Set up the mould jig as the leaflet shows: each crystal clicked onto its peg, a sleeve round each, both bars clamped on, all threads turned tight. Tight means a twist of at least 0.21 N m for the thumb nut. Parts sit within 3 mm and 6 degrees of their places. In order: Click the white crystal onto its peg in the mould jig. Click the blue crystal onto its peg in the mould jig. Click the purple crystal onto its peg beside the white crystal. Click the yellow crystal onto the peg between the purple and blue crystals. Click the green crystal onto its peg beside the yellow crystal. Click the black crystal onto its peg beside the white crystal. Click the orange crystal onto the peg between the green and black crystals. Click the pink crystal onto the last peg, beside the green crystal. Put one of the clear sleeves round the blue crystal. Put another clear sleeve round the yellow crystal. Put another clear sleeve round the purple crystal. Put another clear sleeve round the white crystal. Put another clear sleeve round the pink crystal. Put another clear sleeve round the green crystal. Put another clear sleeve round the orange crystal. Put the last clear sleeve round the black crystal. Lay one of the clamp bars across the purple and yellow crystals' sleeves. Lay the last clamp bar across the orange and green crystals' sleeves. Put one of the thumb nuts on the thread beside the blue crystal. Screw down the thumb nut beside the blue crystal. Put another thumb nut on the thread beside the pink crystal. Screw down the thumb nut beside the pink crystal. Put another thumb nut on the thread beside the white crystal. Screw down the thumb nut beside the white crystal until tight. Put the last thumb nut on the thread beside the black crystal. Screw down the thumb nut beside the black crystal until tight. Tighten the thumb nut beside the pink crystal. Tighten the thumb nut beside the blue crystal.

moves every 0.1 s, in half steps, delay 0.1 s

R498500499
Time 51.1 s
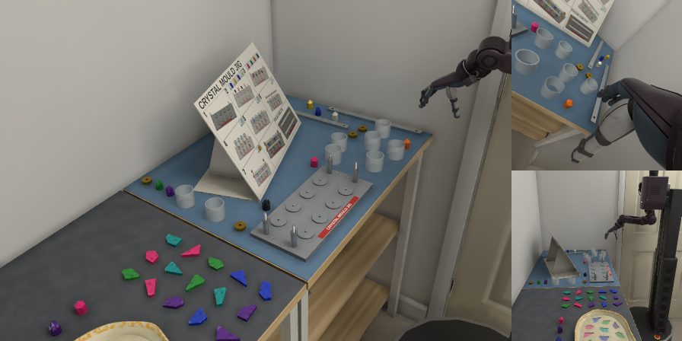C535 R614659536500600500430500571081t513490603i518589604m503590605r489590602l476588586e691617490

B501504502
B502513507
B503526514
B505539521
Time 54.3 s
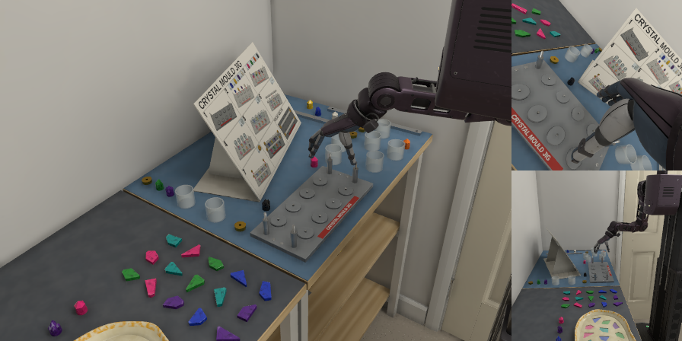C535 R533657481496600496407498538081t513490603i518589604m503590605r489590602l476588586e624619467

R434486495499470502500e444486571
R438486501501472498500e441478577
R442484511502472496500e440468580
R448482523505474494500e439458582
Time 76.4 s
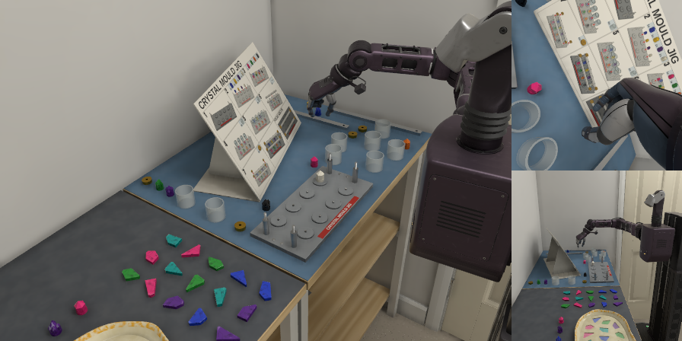C535 R535663549501597524400500503018t512518605i513560606m506537562r491534555l482533549e621624519

R508502609516526498500
R509504607516526498500
R510506610517526497500
R509514607515526496500
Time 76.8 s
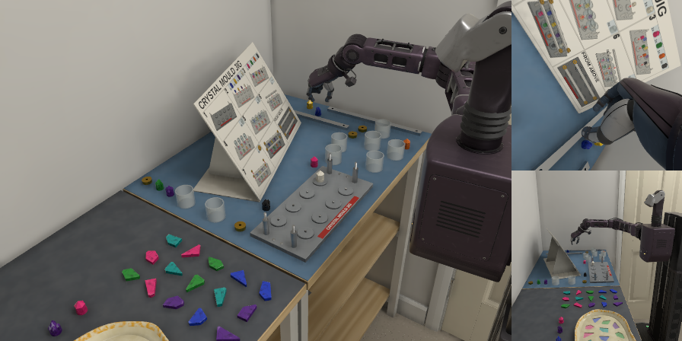C535 R537663573507594532402500522018t512518605i513560606m506537562r491534555l482533549e614625521

R508526600515524496500e439500510
R506544588515524496500e436504506
R504552570515522496500
R501558542513518495500
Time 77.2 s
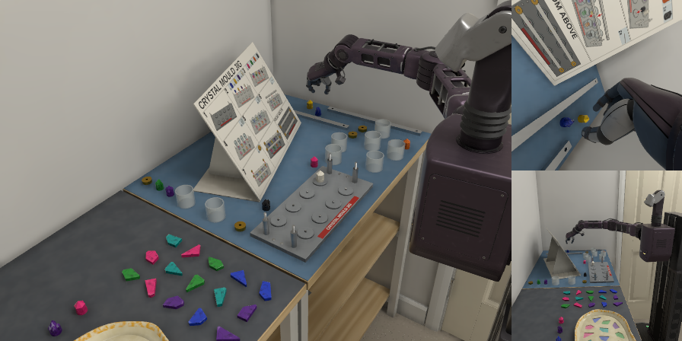C535 R540668594516591539408500539018t512518605i513560606m506537562r491534555l482533549e602625523

R499548517509512495500
R499526502505506498500
R501506498
hold
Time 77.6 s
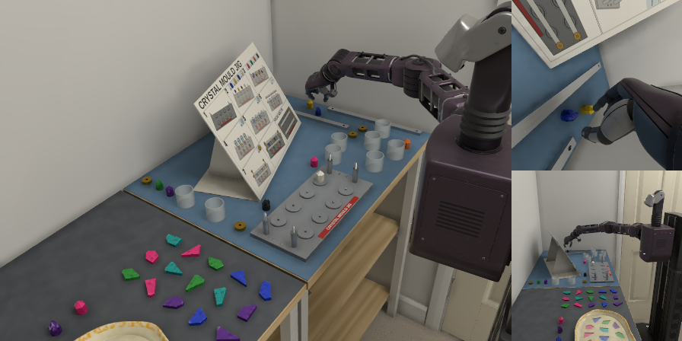C535 R540678600523588542412500548018t512518605i513560606m506537562r491534555l482533549e595629523

hold
R498512495
R497526492
R497538492
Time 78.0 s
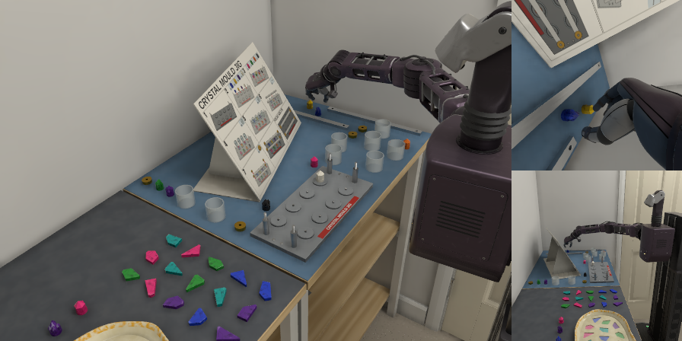C535 R540679600523588542412500548018t512518605i513560606m506537562r491534555l482533549e595630523

R498540495
R500536496
R502526496
R502512496
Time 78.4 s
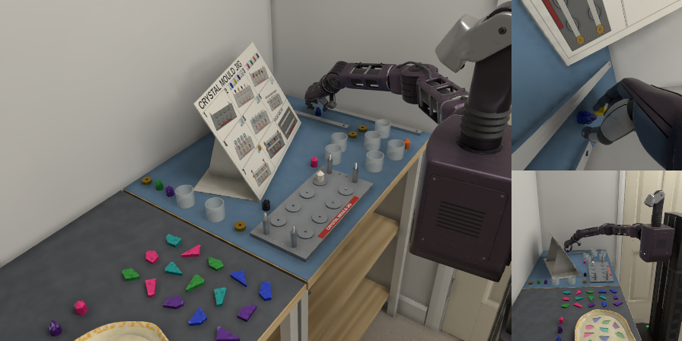C535 R540687600523588542412500548018t512518605i513560606m506537562r491534555l482533549e594633522

R502504496
hold
Rt500505500i500494500l501499501
hold
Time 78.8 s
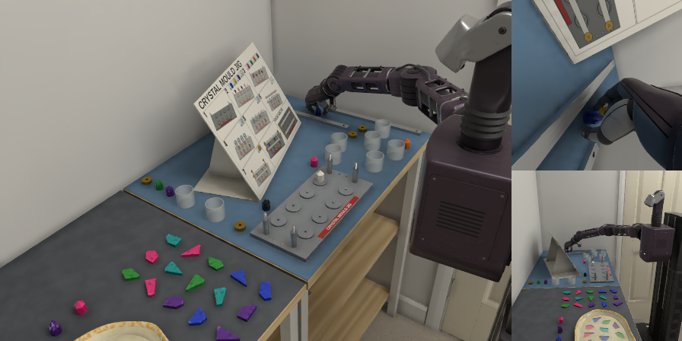C535 R540689600523588542412500548018t512518605i513560606m506537562r491534555l482533549e594634522

Rt500505500i500494500
Rt500505500i500494500
Rt500504500i500494500
Rt500504500i501493500
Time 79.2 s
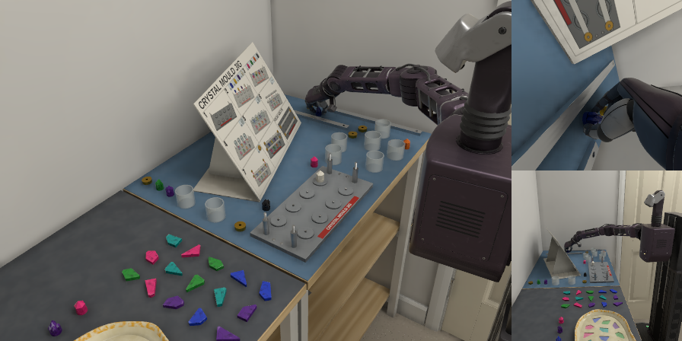C535 R540689600523588542412500548009t513523605i513554606m506537562r492534555l482533550e594634522

R499498497i501495498
Rt501508498i502492497m500500499r500500499l500500498
Rt501512496i502489495m500500497r500500497
Rl501500498
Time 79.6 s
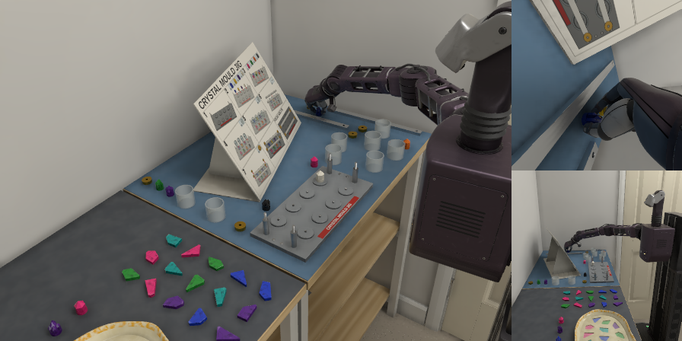C535 R540689600523588542412500548007t512524605i513551606m506537562r492534555l482533550e593634522

Rt501512497i501489497m500500497l501500498
Rt501511497m500500497r500500498
Rr500500498l501500498
R500494496m500500497r500500498l500500498
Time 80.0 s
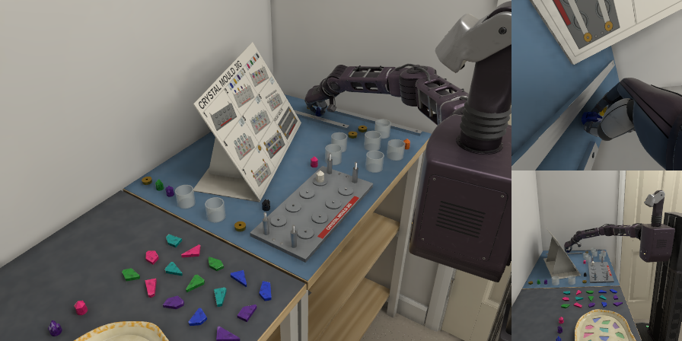C535 R540689600523588542412500548005t513526604i513550606m506537558r492534552l483533547e593634522

R500470491500490500500
R498444479500480500500i502489496m500500498r500500498l500500498
R492438450500472500500m500500498r500500498
R483448422500468500500
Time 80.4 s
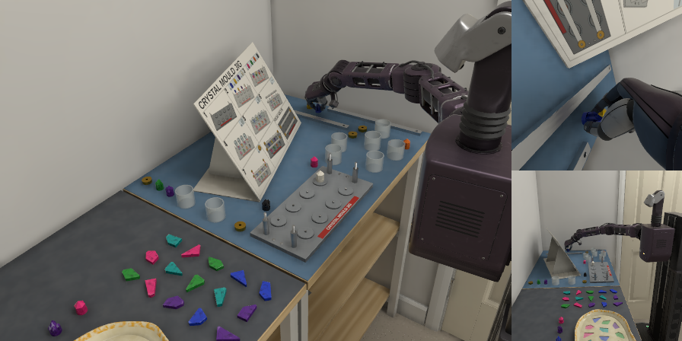C535 R539683598520588544409500541005t513526604i513550606m506537555r492534550l482533545e597632522

R474468401500464500500
R472486391500462500500m500501498r500501499l500501499
R471498388498462499500e545490494
R471500388498462499500e533488495
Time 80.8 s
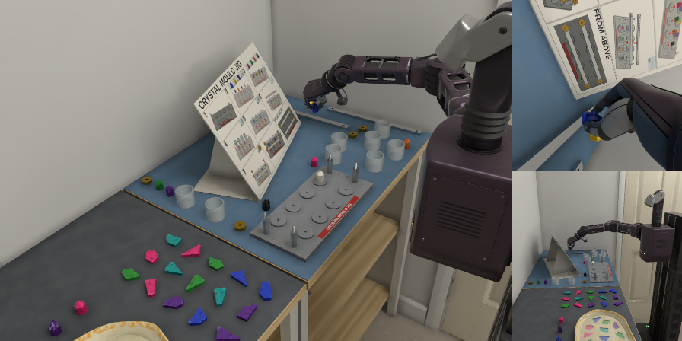C535 R534676580509587548402500518005t513526604i513550606m506537554r492534549l482533544e610629522

R471500388497464501500
R472500391497464501500
R472502391498462499500r500501499l500501499
R470502390498462499500
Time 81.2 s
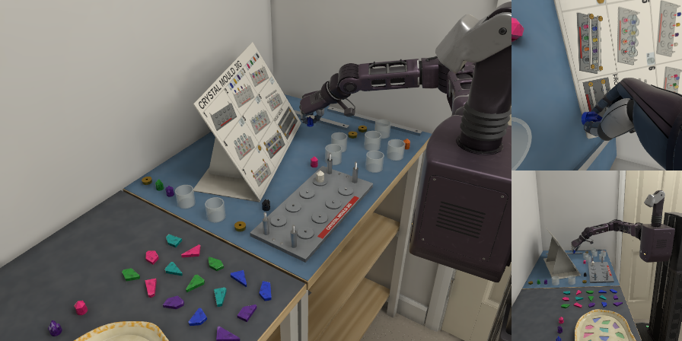C535 R528676558496587548400500492005t513526604i513550606m506538552r492534548l482534544e616627521

R470500390498462499500
R470500390498464499500
R470500390500462500500
R470502390499462502500
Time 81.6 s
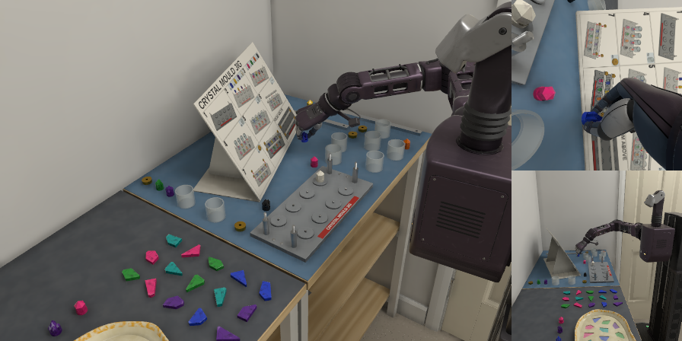C535 R522676536484588546406501466005t513526604i513550606m506538552r492535547l482535543e616627521

R471500393497464501500
R471500393498464499500
R471500393498464499500e462500507
R470500392500462500500e451496506
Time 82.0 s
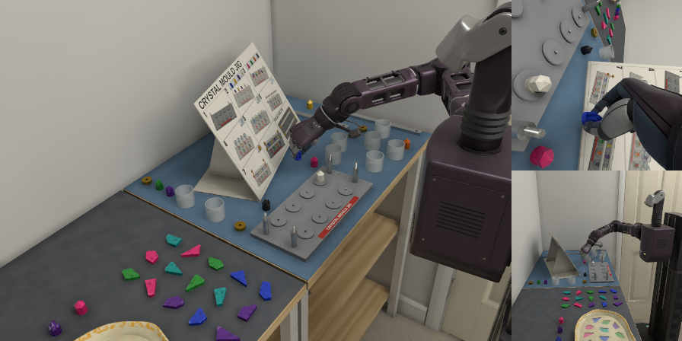C535 R516676513472588540418500442005t513526604i513550606m506538552r492535547l482535543e611629522

R471500395500462500500e447502505
R471500393498462499500e437504503
R471500393498464499500e435510499
R471500395500464500500e429508497
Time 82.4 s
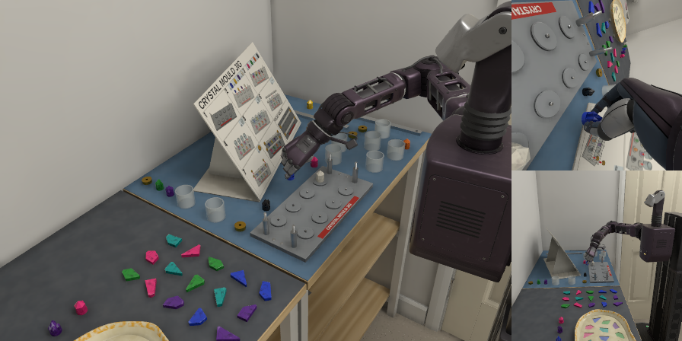C535 R509676491463588530437500422005t513526604i513550606m506538552r492535547l482535543e599629523

R472502397500466500500
R476506408500468500500
R481514430499474502500
R486522452499480502500
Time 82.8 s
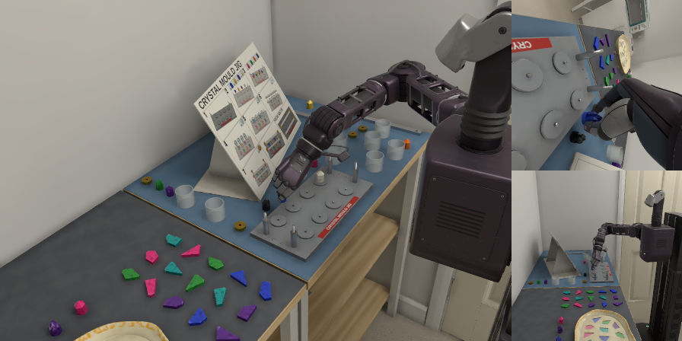C535 R504677470457588521458501409005t513526604i513550606m506538552r492535547l482535543e584631521

R494516475500488500500
hold
hold
hold
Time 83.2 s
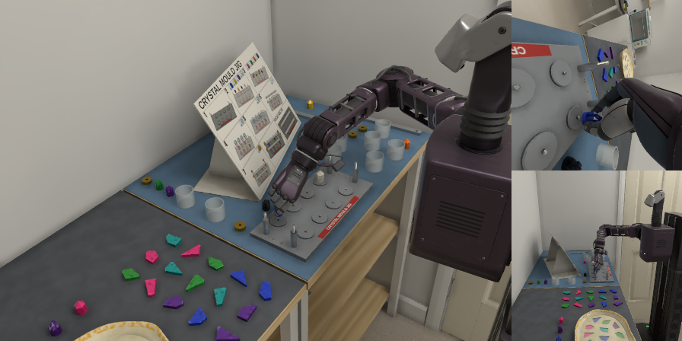C535 R502680463455588516467500406005t513526604i513550606m506538552r492535547l482535543e578633520

hold
hold
R500500500
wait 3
R498510495
R496518494
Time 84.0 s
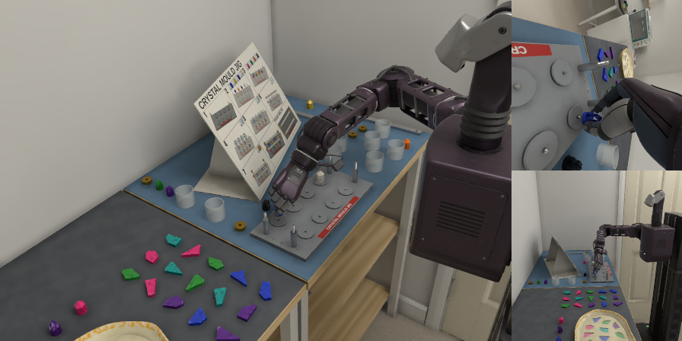C535 R502680464455588516467500406005t513526604i513550606m506538552r492535547l482535543e579633520

R496520494
R499516497
hold
R501504498
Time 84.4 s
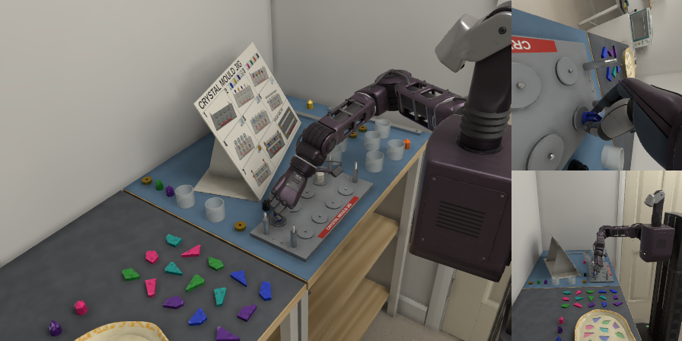C535 R501684463455588516467500406005t513526604i513550606m506538552r492535547l482535543e578635519

hold
hold
R499504497t501513496i502487496m500500501r499501500
R499508497t501520493i503481492
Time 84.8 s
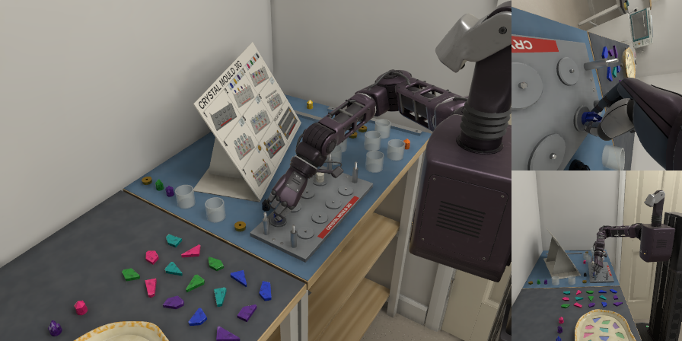C535 R501684463455588516467500406005t513526604i513550605m506538552r492535547l482535543e578635519

R501512498t502521492i504480491
R501518498t502522492i502480491
R500522500t504521492
R498522499
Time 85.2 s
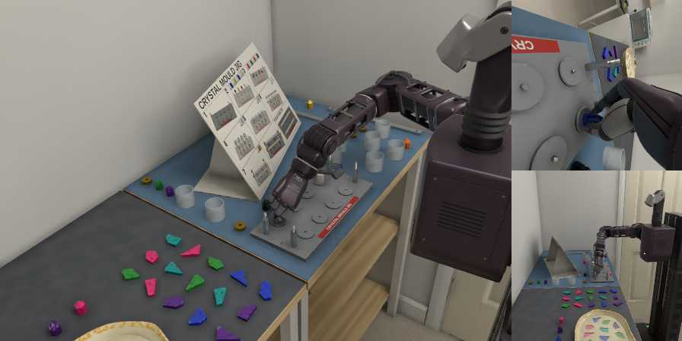C535 R501685463454587516467500406005t510526604i514548605m506538553r491536547l482535543e578636519

R498514499
R500506500
R500500500
R500496500
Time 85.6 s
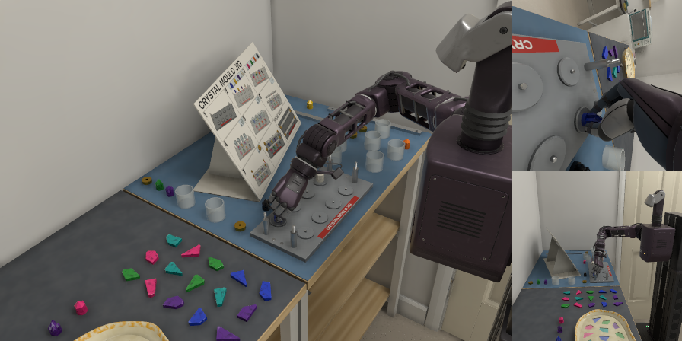C535 R501685463454587516467500406005t512525604i515548605m506538553r491536547l482535543e578636519

R500496500t503522492i502480491m500500499
hold
hold
hold
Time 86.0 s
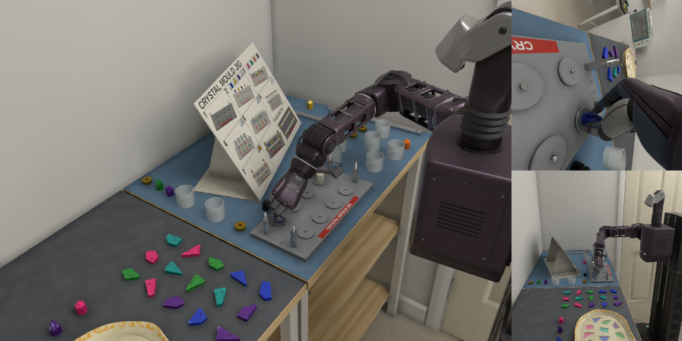C535 R501685463455588516467500406005t511525604i513548605m506538552r491536547l482535543e578636519

R499500497500500500500
hold
hold
hold
